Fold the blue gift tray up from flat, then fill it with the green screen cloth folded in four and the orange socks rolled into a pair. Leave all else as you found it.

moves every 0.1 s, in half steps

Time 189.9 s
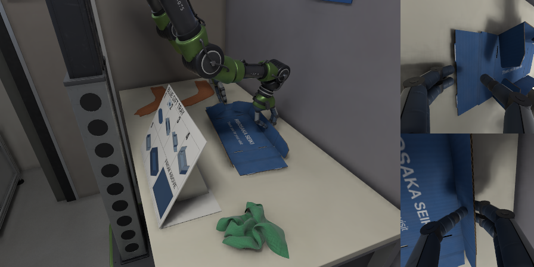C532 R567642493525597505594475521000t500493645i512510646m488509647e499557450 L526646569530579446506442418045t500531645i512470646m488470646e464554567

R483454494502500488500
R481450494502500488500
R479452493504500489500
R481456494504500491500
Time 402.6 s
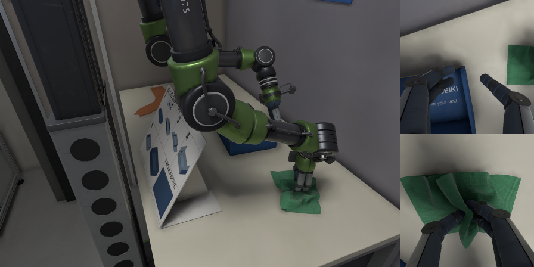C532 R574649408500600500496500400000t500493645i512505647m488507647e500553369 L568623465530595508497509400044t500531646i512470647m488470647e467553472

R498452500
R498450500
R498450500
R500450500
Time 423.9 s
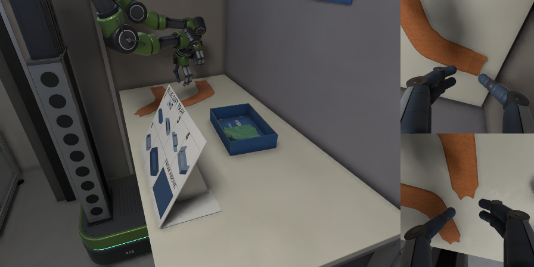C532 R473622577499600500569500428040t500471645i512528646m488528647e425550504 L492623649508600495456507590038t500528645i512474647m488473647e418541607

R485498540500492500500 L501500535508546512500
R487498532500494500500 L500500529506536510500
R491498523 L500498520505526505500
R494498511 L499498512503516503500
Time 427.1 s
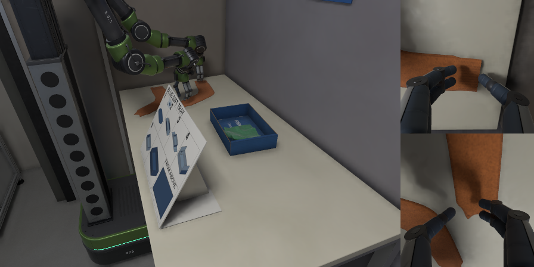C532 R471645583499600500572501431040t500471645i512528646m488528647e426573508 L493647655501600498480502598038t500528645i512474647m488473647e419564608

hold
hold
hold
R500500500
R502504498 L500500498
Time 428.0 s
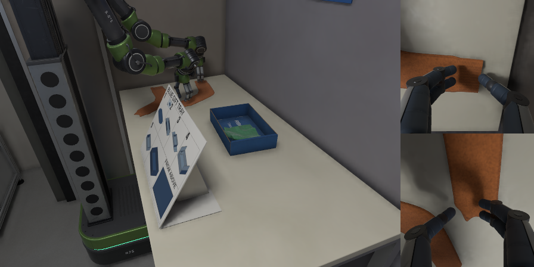C532 R472647583499600500572501431040t500471645i512528646m488528647e428572508 L493648654500600498480502598038t500528645i512474647m488473647e420563609

R511514498 L502508492
R507512497 L501506494
hold
hold
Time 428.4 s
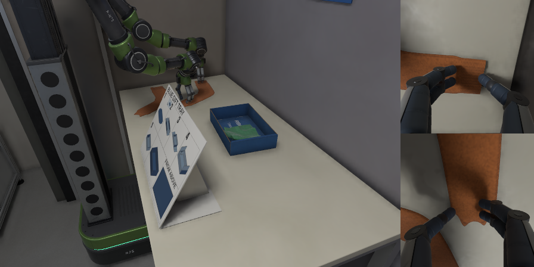C532 R474649582499600500572501431040t500471645i512528646m488528647e429572509 L494649654501600498480502598038t500528645i512474647m488473647e421562609

hold
hold
L498500498
R498502500 L498502498
L498504498
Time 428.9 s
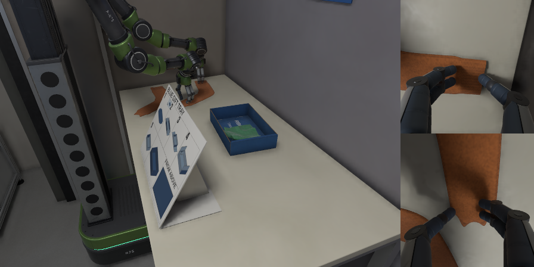C532 R474650582499600500572501431040t500471645i512528646m488528647e429572509 L494650654500600498480502598038t500528645i512474647m488473647e421562609

L498506498
R498502498 L498506498
R498502498 L498506498
L498506498
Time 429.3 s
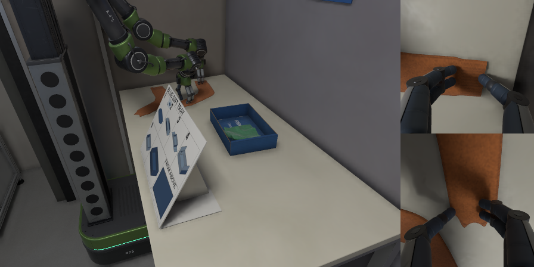C532 R474650582499600500572501431040t500471645i512528646m488528647e429572509 L494651654500600498480502598038t500528645i512474647m488473647e422562609

R500502498 L498506498
L498506498
R500502498 L497508497
R498502500 L497508497
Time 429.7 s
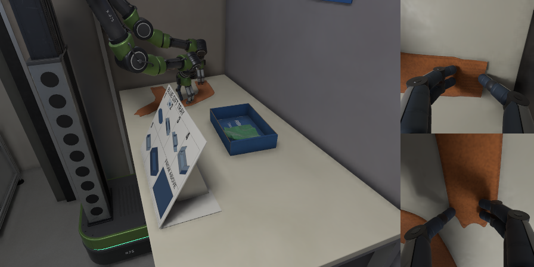C532 R474651582499600500572501431040t500471645i512528646m488528647e429572510 L494651654501600499480501598038t500528645i512473647m488473647e422561609

hold
Lt500501501
Li500499500
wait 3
R500502498
hold
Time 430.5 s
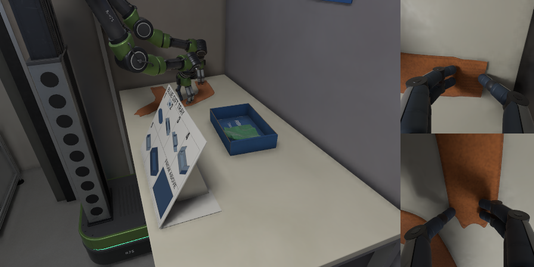C532 R474651582499600500572501431040t500471645i512528646m488528647e430572510 L494651654501600499480501598038t500528645i512473647m488473646e423561609

R500504498
hold
R498502500 Lt500502501i500499500
R498502500
Lm500499500
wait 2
Rt500505500i500496500m500495500 Lt500496500i500504500m500504500
R498504500500500500500 L496506499t500495500
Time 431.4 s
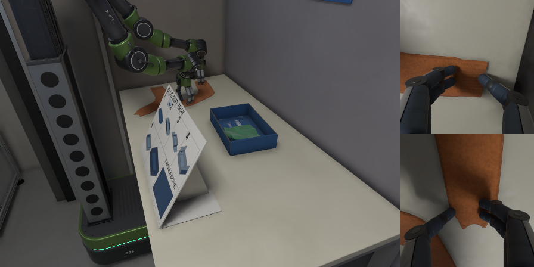C532 R474651582499600500572501431038t500472645i512527646m488527646e430572510 L494651654501600499480501598037t500528645i512473646m488473646e423561609

Ri500496500 L497504497i500505500m500505500
R498502500t500504500i500496500m500496500 Lt500495500i500504500m500505500
Rt500504500i500496500m500496500 Lt500496500i500504500m500505500
R498502498t500504500i500496500m500496500 Lt500496500i500504500m500505500
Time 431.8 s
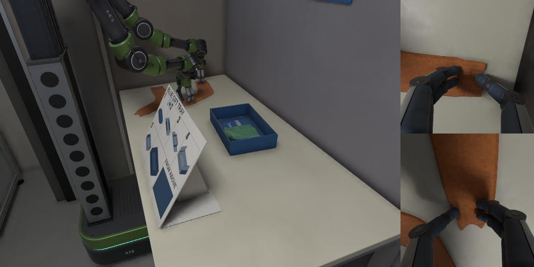C532 R474652583500600500572500431028t500477645i512522646m488522646e430572510 L494651654501600499480501598026t500522645i512479646m488479646e423561609

Rt500504500i500496500m500496500 Lt500496500i500504500m500505500
R498504498t500504500m500496500 Lt500496500i500504500m500505500
Rt500504501i500497501m500496501 Li500504500m500505500
Rt500504501i500497501m500496501 Lt500497500i500504500m500505500
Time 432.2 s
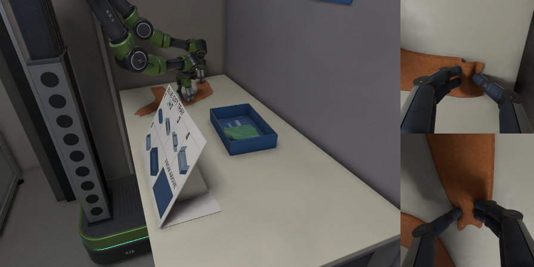C532 R474652583500600500572500431019t500482645i512519646m488517646e430571510 L494651654501600499480501598017t500517645i512483646m488484647e422561609

Rt500505500i500496501m500496501 Lt500497501i500504500m500505500
R497504497t500506499i500495500m500495500 Lt500497501i500504500m500505500
Rt500506500i500495500m500495500 L496506499t500497501i500504501m500505500
R497502497t500505500i500495500m500495500 Lt500496500i500504500m500505500
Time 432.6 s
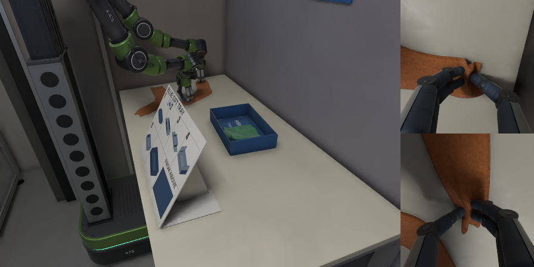C532 R474652583500600500572500431008t500488645i512513646m488512646e430571510 L494651654501600499480501598009t500514645i512487646m488489647e422561609

Rt500505500i500496500m500495500 Lt500496500i500505500m500505500
R498504498t500505500i500496500m500495500 L495504497t500496500i500505500m500505500
Rt500505500i500496500m500495500 Lt500496501i500505500m500505500
Rt500506500i500496500m500495500 Lt500496501i500505500m500505500
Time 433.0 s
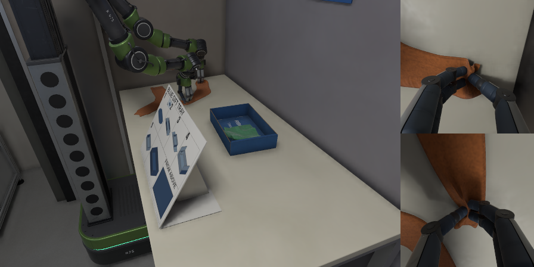C532 R474651583499600500572501431000t500492646i512509647m488508647e430571510 L494651654501600499480501598000t500510645i512492647m488493647e422561609

Rt500501499i500495500m500494500 Lt500495500i500506500m500506500
Ri500494500m500498499 Lt500500499i500506499m500506499
R498504498 Lt500497499i500503499m500504499
Ri500493499 Lt500493497i500505497m500506497
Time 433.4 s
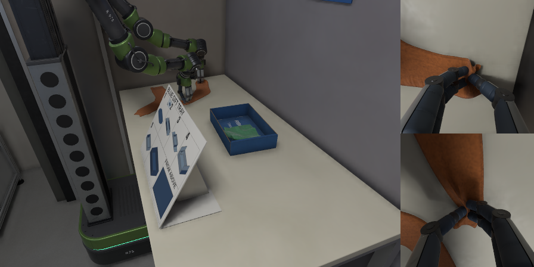C532 R474651582499600500572501431000t500490646i512506647m488507647e430571510 L494651654501600499480501598000t500510646i512494648m488495648e422561609

Rt500504498i500498499m500497499 Lt500489496i500507496m500508496
Rt500508497i500496498m500494498 Lt500488495i500508496m500509496
Rt500511495i500494496m500492497 L494504499
Rm500492497
hold
R497504497
L495506497
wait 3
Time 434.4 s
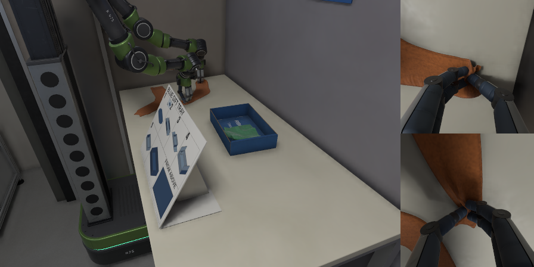C532 R474652583500600500572501431000t500491646i512505646m488506647e430572510 L494651654501600499480501598000t500508646i512494647m488495648e422561609

L497504497
hold
hold
L495506497
hold
L495504497
hold
hold
hold
L495506497
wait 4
R497498497t500514494i500490496m500490496 L495500497t500485493i500511495m500512494
R497492497t500517492i500488495m500487495 L493492494t500482491i500514494m500514493
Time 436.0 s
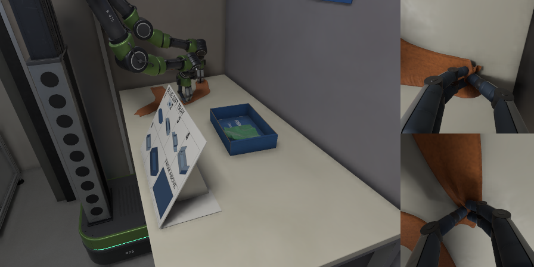C532 R474651582499600500572501431000t500492645i512505646m488505646e430572510 L494651654501600499480501598000t500508646i512494647m488496647e422561609

R493480494i500487494m500487494 L490480492
R490468492 L484464488500500498500t500482491
R484458488505500497500 L478452487501498494500m500514493
R479454485507498495500 L471448483504498491500
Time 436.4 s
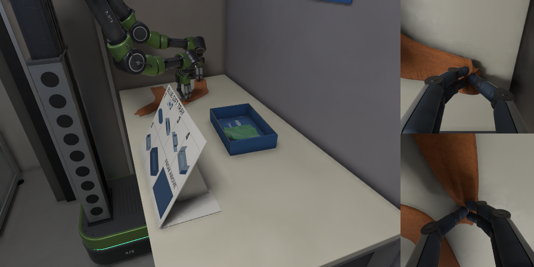C532 R472647582500600501572501431000t500492645i512505646m488505646e427573508 L492646652502600499479502598000t500508646i512495647m488496647e417565607

R477452483510498492500 L465448482507496487500i500514493
R476454480512496492500 L463450480507496487500
R474454480512496492500 L461452479507496487500
R474456480512496492500 L461452479507496487500
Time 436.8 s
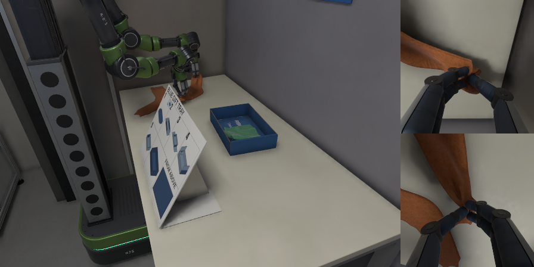C532 R469640579504600507574502432000t500492645i512505646m488505646e421575501 L487639650509600503478500597000t500508646i512495647m488496647e406571602

R474456480512498492500 L461454479507498487500
R472458478512498492500 L460456477507498487500
R471460475511498494500 L458462475504496489500
R469464471510496494500 L455466472502494492500
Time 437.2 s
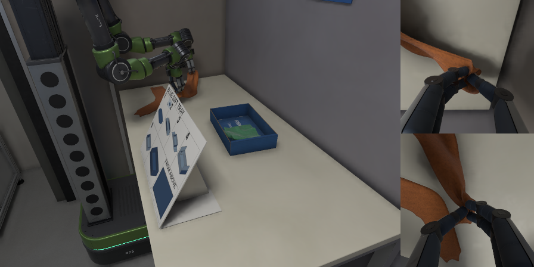C532 R465634576508599513574503433000t500492645i512505646m488505646e415577495 L481633647515599506476498597000t500508646i512495647m488496647e395575598

R468468469507494495500 L453472469501494494500
R468472467505494497500 L454474468501494496500
R467476464503494497500 L452478465501494496500
R467478462502494498500 L450480465499494496500
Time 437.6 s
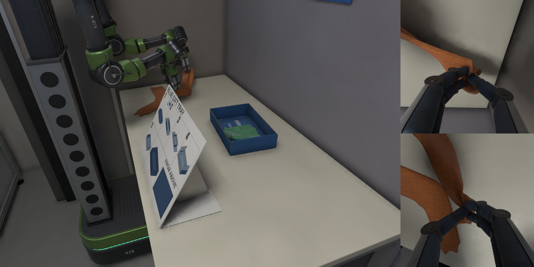C532 R461629572509598516576503436000t500492645i512505646m488505646e409578489 L474629642518598507473498596000t500508646i512495647m488496647e387577595

R465478462503494497500 L450480465499494496500
R466478460502492498500 L450480465499494496500
R464478459502492498500 L451480463499494496500
R466478460502492498500 L451480463501494496500
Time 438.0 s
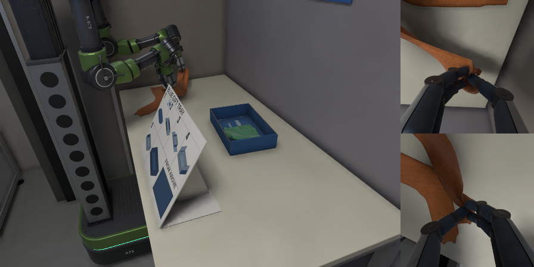C532 R455626565510598518579503439000t500492645i512505646m488505646e404578483 L466625636520598507469499595000t500508646i512495647m488496647e378578592

R466480460503494497500 L450480465500494498500
R465480462503494497500 L450480465500494498500
R467480462503494497500 L450480465499494496500
R467480464502494498500 L452482467499494496500
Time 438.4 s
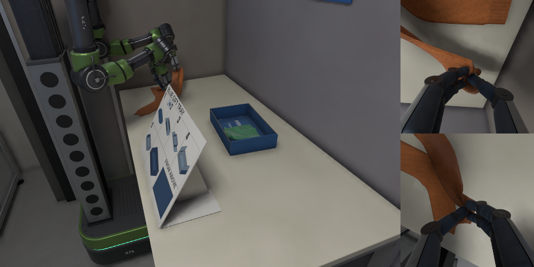C532 R450622559511597520581503442000t500492645i512505646m488505646e398577477 L459622631522597508466500594000t500508646i512495647m488496647e370578590

R474484470 L461484473
R480488477502496498500 L474488480
L484494488500498500500
hold
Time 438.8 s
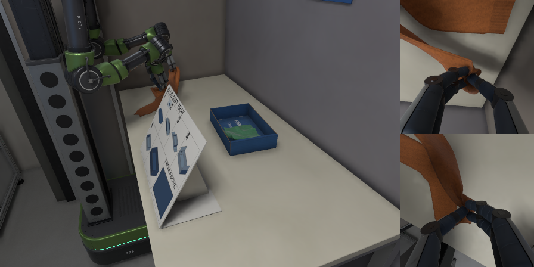C532 R447621556511597521582503443000t500492645i512505646m488505646e395576474 L454621628523597508465500594000t500508646i512495647m488496647e365578589

R497498497
hold
L498498500
hold
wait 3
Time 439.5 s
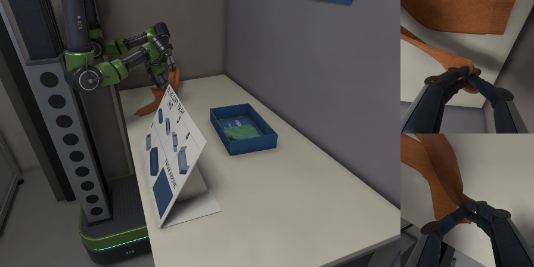C532 R447621556511597521582503443000t500492645i512505646m488505646e394576473 L454621628522597508464500593000t500508646i512495647m488496647e364578589

R494500501 L494500499
R490502500500500502500 L490502500
R479506502 L477506501
R469510502499500504500 L469510502500500502500
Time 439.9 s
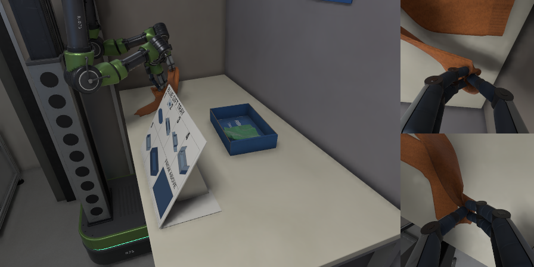C532 R445621556511597521582503443000t500492645i512505646m488505646e394576473 L453621628522597508464500593000t500508646i512495647m488496647e363577588

R461514502 L461514502
R459516501499500504500 L459516501
R459520501499500504500 L459520501499500504500
R461522502497500505500 L461522502499500506500
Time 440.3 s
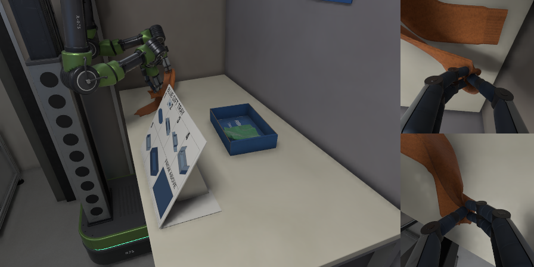C532 R439624557509597521582505443000t500492645i512505646m488505646e393576470 L447624628521597508464500593000t500508646i512495647m488496647e358577587

R463526502495500505500 L463526502498500508500
R465528503493498505500 L465528503498500508500
R465530503493498505500 L467530503498500508500
R465530503493500505500 L467530503498500508500
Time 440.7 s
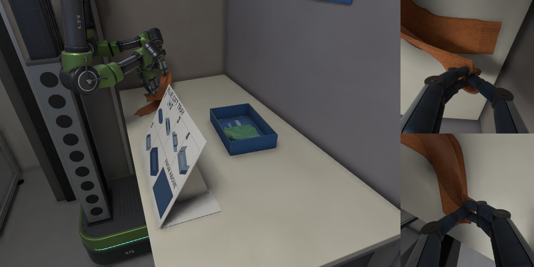C532 R434628557506598517582505444000t500492645i512505646m488505646e393575468 L441629629517598507464500593000t500508646i512495647m488496647e355576586

R465532503493500505500 L467532503498500508500
R467532503493500505500 L467532501496500507500
R469532503493500505500 L469532502496500507500
R469532503493500505500 L469534502496500507500
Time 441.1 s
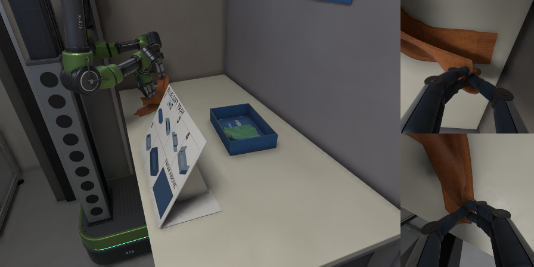C532 R429633558504599513582505443000t500492645i512505646m488505646e395576468 L436634629513599505465500594000t500508646i512495647m488496647e353576585

R471534504493500505500 L471536502496500509500
R471536502491500504500 L471536502496500509500
R473536502491500502500 L473536502496500509500
R473538500491500502500 L473536500494500509500
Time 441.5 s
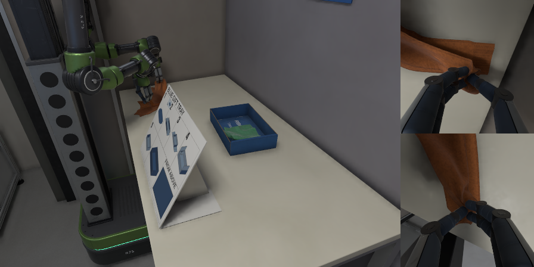C532 R425638558502600509582504443000t500492645i512505646m488505646e397576468 L432639630508600503465500593000t500508646i512495647m488496647e353576584

R473538502491500502500 L475536501494500509500
R473538502491500502500 L475538501494500507500
R473536502491500502500 L477538501496500507500
R477534503491500502500 L477536501496500507500
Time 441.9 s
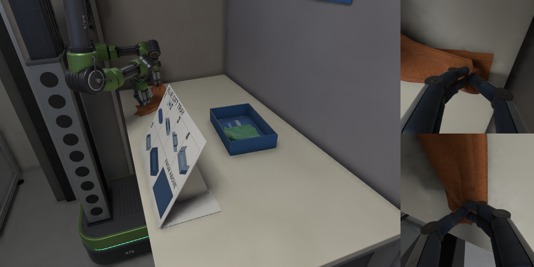C532 R420645558501600504582502443000t500492645i512505646m488505646e398576469 L428645630503600500465501593000t500508646i512495647m488496647e353576583

R481528502491500502500 L481528502496500507500
R485522501 L485520501
hold
hold
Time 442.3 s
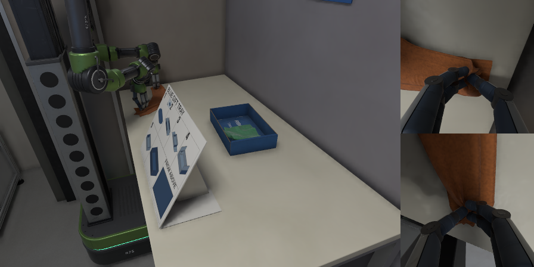C532 R418649559500600500582500443000t500492645i512505646m488505646e400576470 L426649630501600498464502593000t500508646i512495647m488496647e354576583

hold
hold
L498500500
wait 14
R500500498
R503500497 L500500498
R509502496500502500500 L503500497
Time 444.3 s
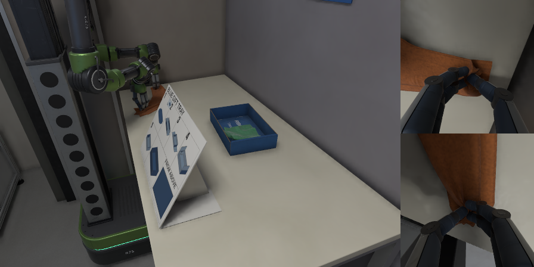C532 R418649559500600500582500443000t500492645i512505646m488505646e400576470 L426649630501600498464502593000t500508646i512495647m488496647e354576583

R513504497500506500500 L505502495
R517506496 L507502495
R517506496500508500500 L507502495
R513504495 L505502495
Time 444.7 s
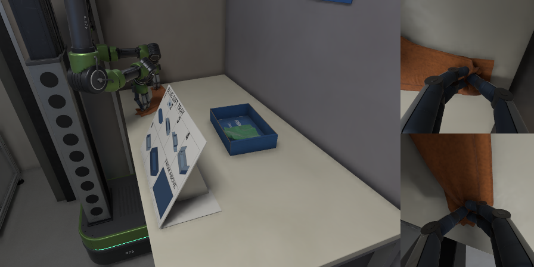C532 R421649558499600500580501441000t500492645i512505646m488505646e399577471 L427649630501600498465502593000t500508646i512495647m488496647e354576583

R509502496
R505502497
L500500498
hold
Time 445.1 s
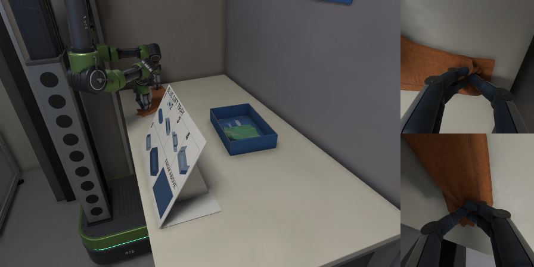C532 R422650558499600500579501439000t500492645i512505646m488505646e399577471 L427650629501600498464502593000t500508646i512495647m488496647e354576584

hold
hold
hold
L500500500
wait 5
Rt500513493i500491495m500491495 L498500502t500485493i500511495m500511494
Rt500499498i500504499m500504499 L497500503t500499497i500498498m500498498
Rt500484500i500518500m500519500 L497500505t500514499i500484499m500484499
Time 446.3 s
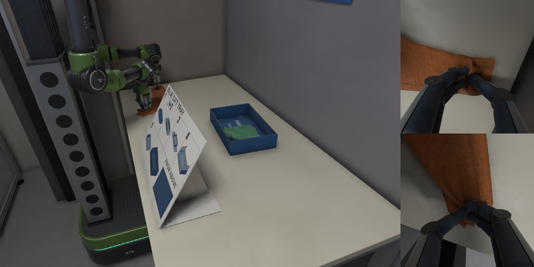C532 R422650558499600500579501439000t500492645i512506646m488505646e399577471 L428650630501600498464502593000t500508645i512494647m488495647e355576584

Rt500478501i500521501m500524501 L497500505t500519500i500481499m500481499
Rt500479501i500521501m500521501 L496500507t500519501i500481500m500480500
R500500498t500489500i500512500m500511500 Lt500510501i500489501m500488501
Ri500505500 L497500505i500496501m500495501
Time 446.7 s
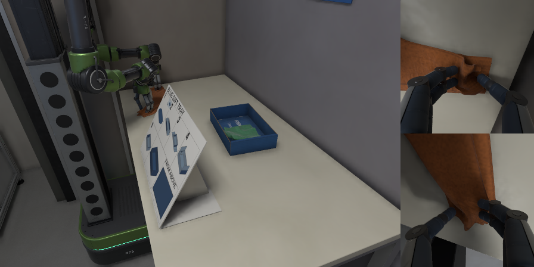C532 R422650558499600500579501439040t500470645i512527647m488528647e399577471 L427650631501600498464502593035t500527645i512475646m488475646e355576583

L497498505
L496498507
L496498507
L496500507
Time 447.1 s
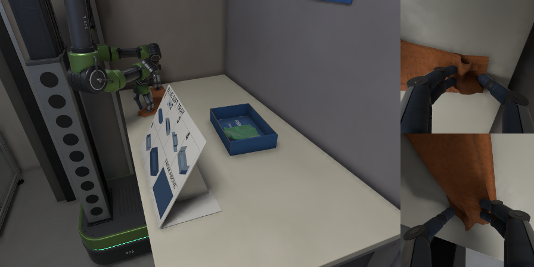C532 R422650557499600500579501439042t500470645i512529647m488529646e399577471 L427650632501600498465502593037t500527646i512474647m488474647e355576583

R500500498 L497500505
L497500505
L497500505
hold
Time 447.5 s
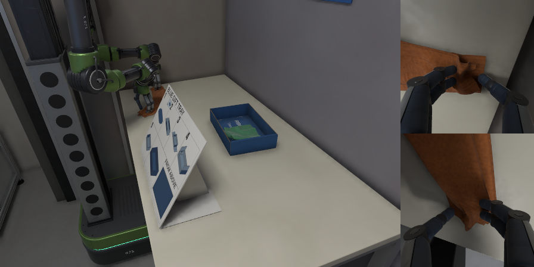C532 R422650557499600500579501439042t500470645i512529647m488529646e399577471 L427650633501600498464502593037t500527646i512474647m488474647e355576583

hold
hold
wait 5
R498488500 L498488498500500498500t500497500i500503500m500503500
R500476500500502500500 L499476494501500496500t500496499i500504499m500504499
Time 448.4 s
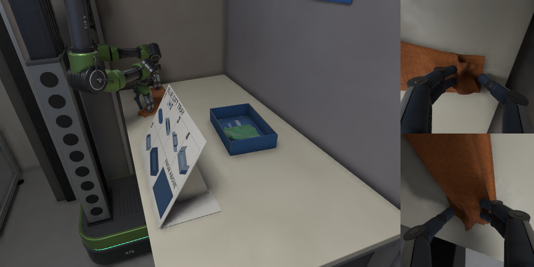C532 R422650557499600500579501439042t500470645i512529647m488529646e399577471 L426650633501600498464502593036t500527646i512474647m488474647e355576583

R505452495502502498500 L505456487502498492500t500497500i500503500m500503500
R517436489505504497500 L511446478503494486500t500495499i500504499m500504499
R536426477512506492500 L523452468498486479500t500500501i500500501m500500501
R554428467517510489500 L536468459491476474500t500501500i500499500m500499500
